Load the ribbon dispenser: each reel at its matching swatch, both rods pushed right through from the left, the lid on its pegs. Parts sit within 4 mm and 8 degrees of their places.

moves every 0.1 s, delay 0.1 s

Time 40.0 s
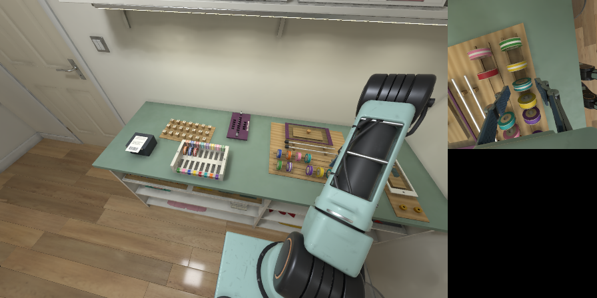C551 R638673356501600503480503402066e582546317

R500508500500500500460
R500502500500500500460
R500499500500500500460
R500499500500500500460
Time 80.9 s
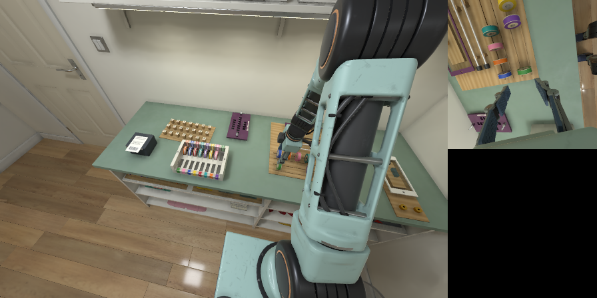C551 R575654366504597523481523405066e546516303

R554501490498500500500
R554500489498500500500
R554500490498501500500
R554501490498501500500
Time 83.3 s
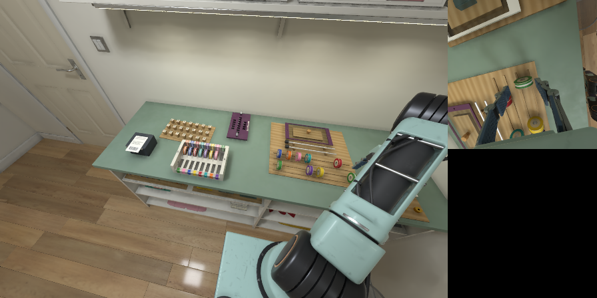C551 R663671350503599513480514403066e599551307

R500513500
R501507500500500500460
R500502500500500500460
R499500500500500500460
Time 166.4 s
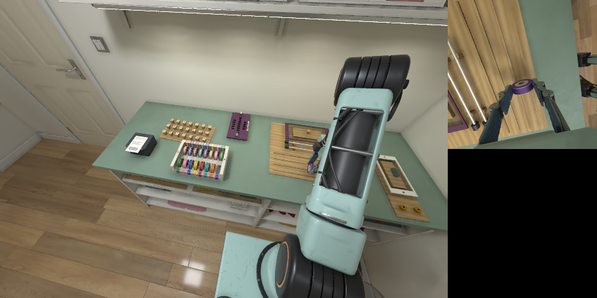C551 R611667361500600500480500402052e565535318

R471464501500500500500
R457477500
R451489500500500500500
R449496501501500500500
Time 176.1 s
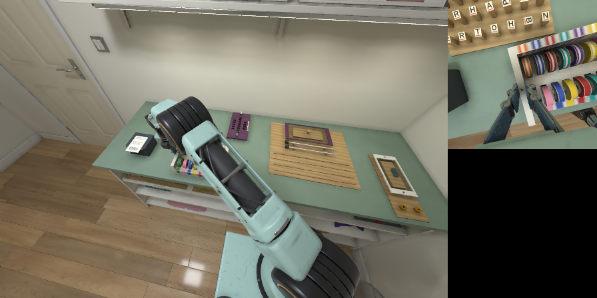C551 R436671380503598517599500483015e481556310

R504498490500496500500
R506498489500496499500
R507498489499496499500
R508498489499496499500
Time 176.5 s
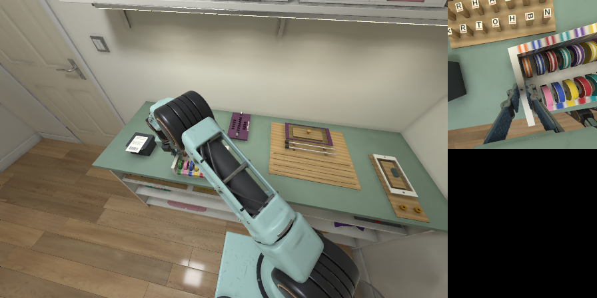C551 R437671376501598518599501489015e482552308

R509498490499496499500
R509499491499496498500
R509499491499497498500
R509499492499497499500
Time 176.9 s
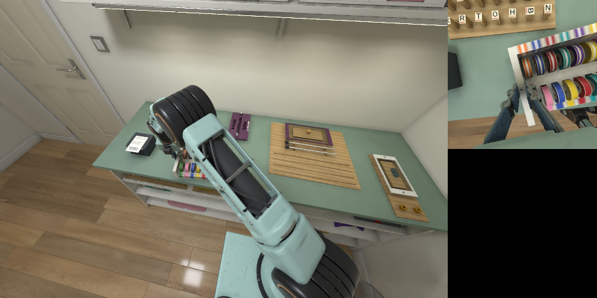C551 R438671372500598518600501495016e483548307

R509499493500497499500
hold
R506499498
hold
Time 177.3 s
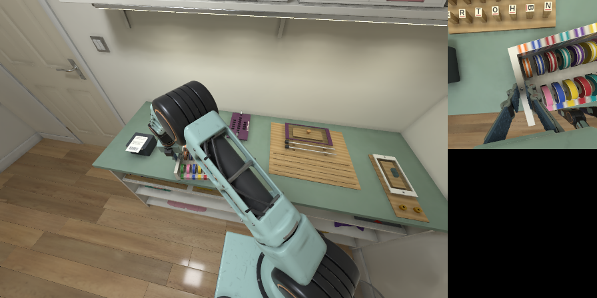C551 R439671370499598518600501498015e483546306

hold
R503499500499501499518
R501497501
R500486501
R500474500500500499500
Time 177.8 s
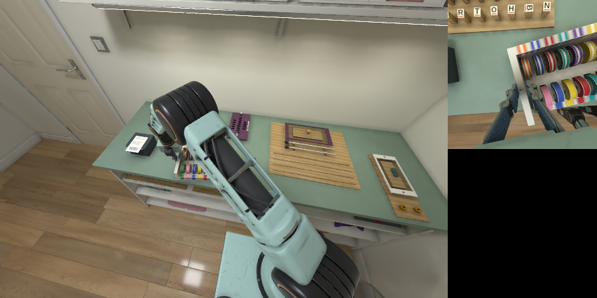C551 R439670371500598517600500498031e483546306

R511467499
R524468499
R538480499
R545492498
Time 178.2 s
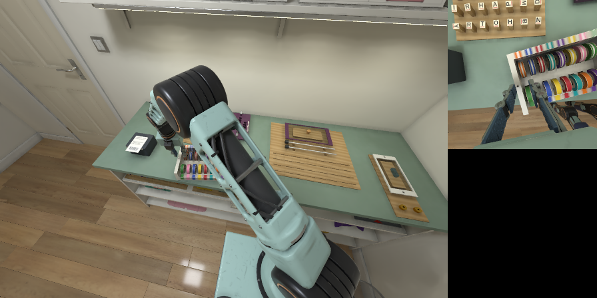C551 R446657371500598518600500498034e491534303

R550498498
R551499498
R550500498
R549501498
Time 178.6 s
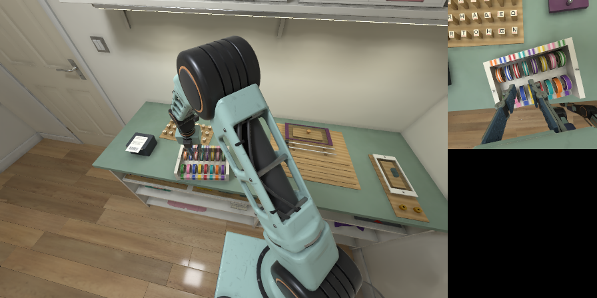C551 R468656370500598518600500498034e502526303

R549503498
R549504497
R547504498
R543505498
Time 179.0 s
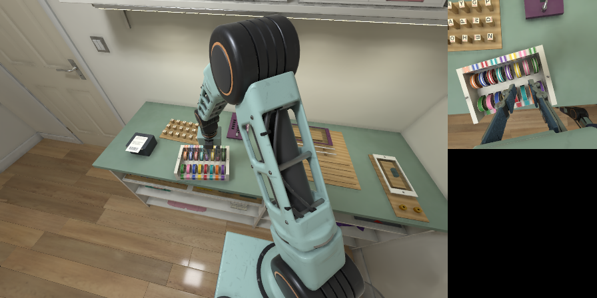C551 R490657369501598518600500498034e513522304

R533505498
R523504499
R513502500
R504501500500500500500
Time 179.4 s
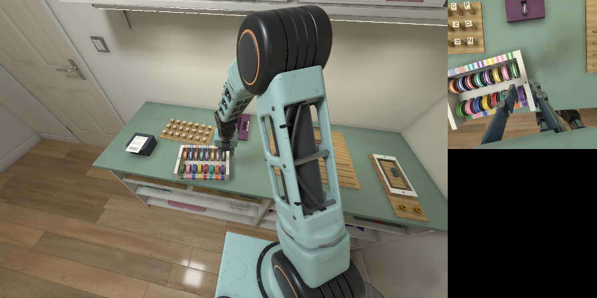C551 R503659369501598518600500498034e519521306

R500500500
hold
hold
R500506502
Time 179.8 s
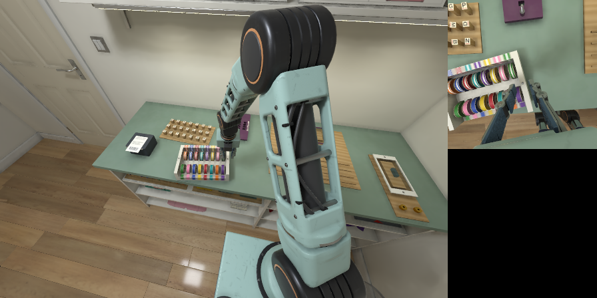C551 R504659369501598518600500498034e519521306

R500512503
R501517502
R501519501
R500519500
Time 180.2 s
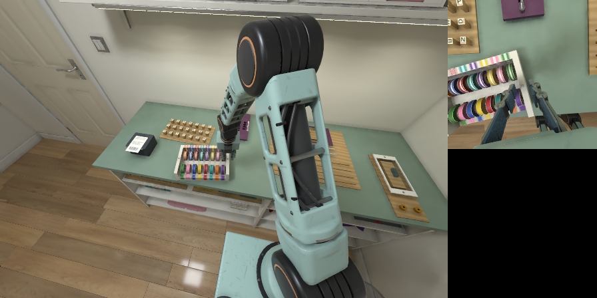C551 R504666370501598518600500498034e517525310

R499516500
R500511500
R500506500500499500466
hold
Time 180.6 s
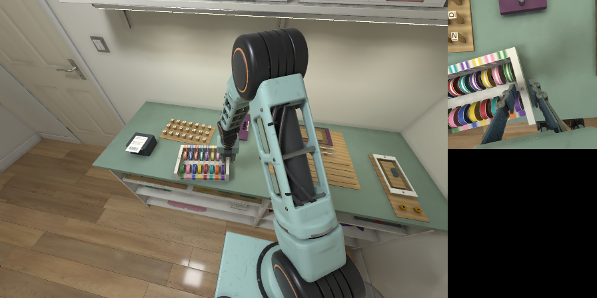C551 R504671370501598518600500498034e516528313

R500500500500500500500
hold
hold
hold
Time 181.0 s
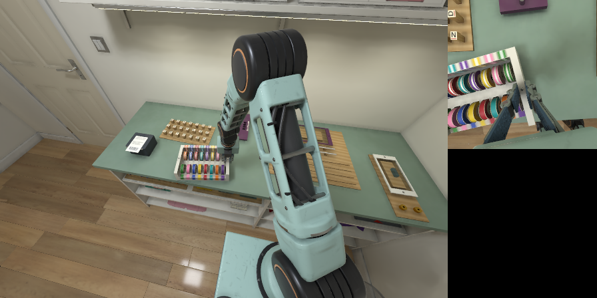C551 R504671370501598518600500498016e516528313

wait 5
R500500503500499500500
R500500506500497500500
R500500510500495500500
R500501514500494500500
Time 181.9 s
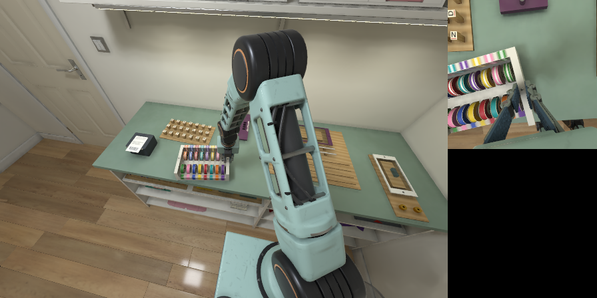C551 R504671371500599517600500500015e517529314

R499501515501493500500
R499501514501493501500
R499501514501493500500
R498501514501493500500
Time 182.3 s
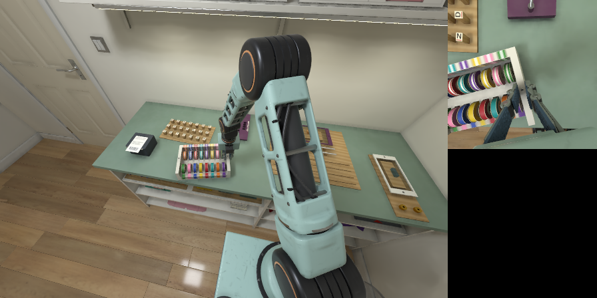C551 R504671377498599517600500509015e521531317

R498501514501493500500
R498501513501494500500
R498501510501495500500
R498501509501496500500
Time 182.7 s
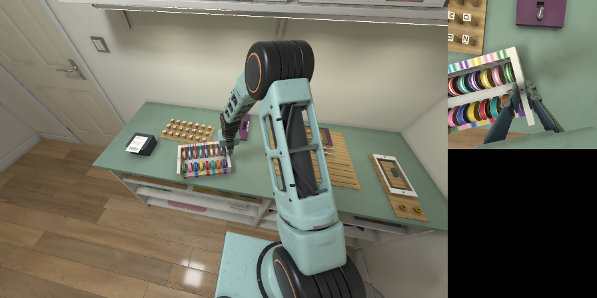C551 R503671382497599516598500517015e523534320

R498501505501497500500
hold
hold
R499500501501499500518
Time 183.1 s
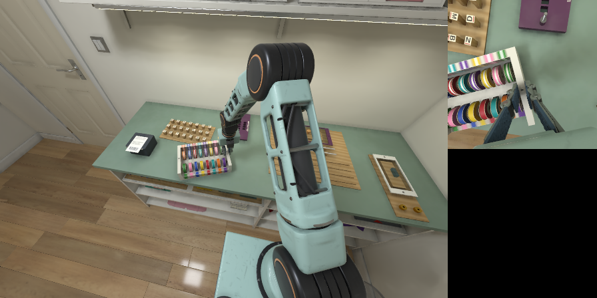C551 R503671383497599516598500519015e524534320

R500497500
R500485499
R502471500501500500503
R511465502501505499500
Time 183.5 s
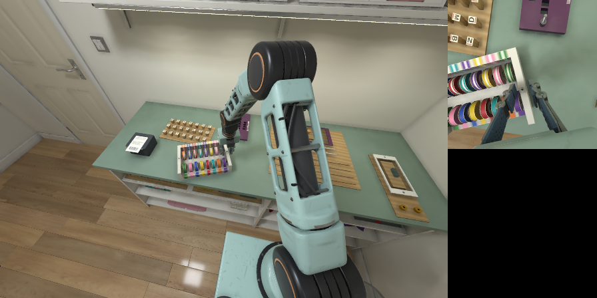C551 R503666383497598517598500520034e525530316

R523469503501511499500
R529481506503515499500
R533492507504518498500
R531499506503518497500
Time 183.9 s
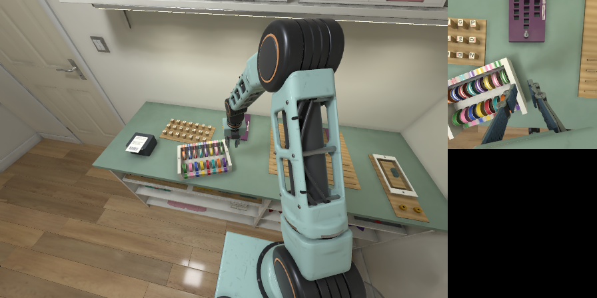C551 R513655385501598521600498502030e525524311

R530500506503518497500
R528500506504518498500
R527500505504519498500
R525501505503518497500
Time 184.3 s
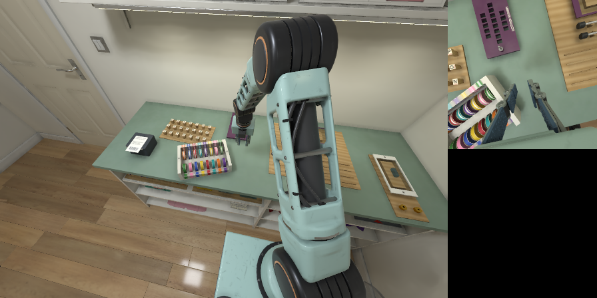C551 R526655388511596524597496474030e522524311

R525501506503518497500
R524500506504518497500
R524500505504518497500
R524500505504519498500
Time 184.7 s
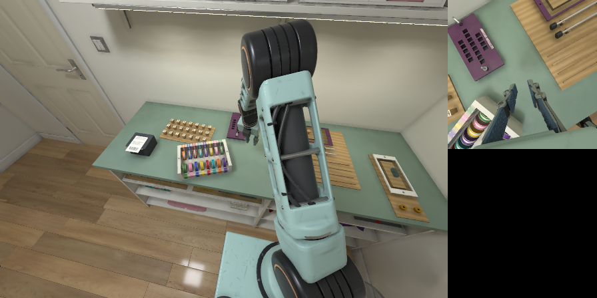C551 R537656390521595525585495448030e517527312

R524501505504519498500
R523500506504518497500
R523500506503518497500
R524500507503518498500
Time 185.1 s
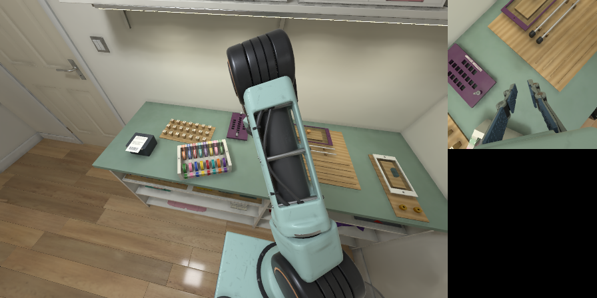C551 R548656393531592523567496426030e512532315

R525501506504518498500
R525501506504518497500
R524501506504518497500
R525503507504518498500e501517512
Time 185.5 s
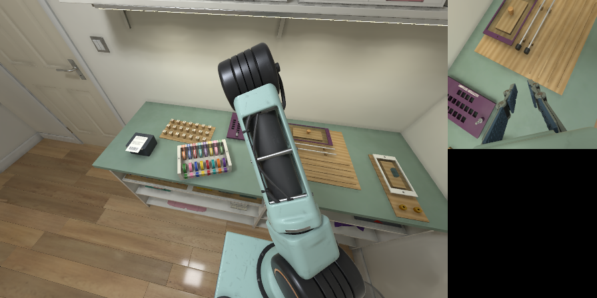C551 R558656396539590518544499410030e510539319

R526504507504519498500e503519513
R527506507504518497500e503521514
R527508507504518497500e504524515
R528511507503518498500e507527516
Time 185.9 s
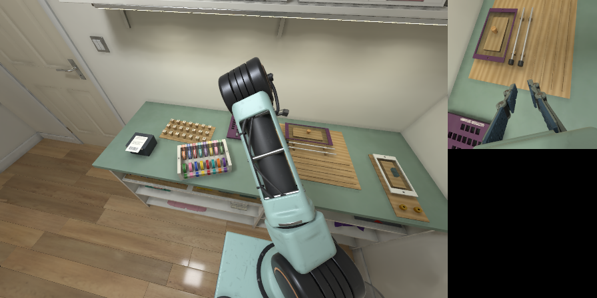C551 R570658399546588511516503401030e512548326

R530514507504518498500
R530518508504518498500
R530520508504517498500
R527520506503512498500
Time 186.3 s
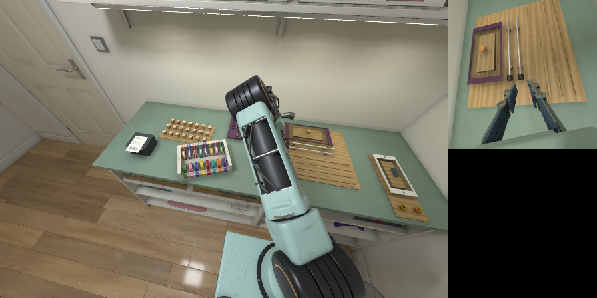C551 R583665403550587501488508401030e518562333

R521517504502507499500
R511509502
hold
hold
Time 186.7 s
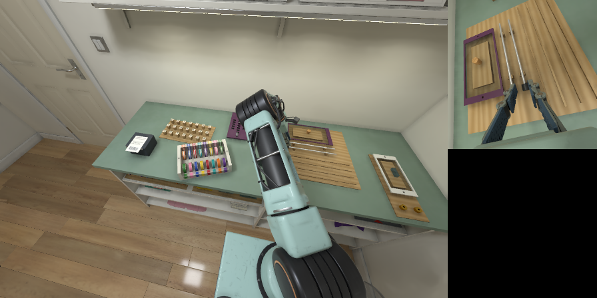C551 R590671404551586498479510403030e522568336

hold
hold
R498503498
R496507495500499500500
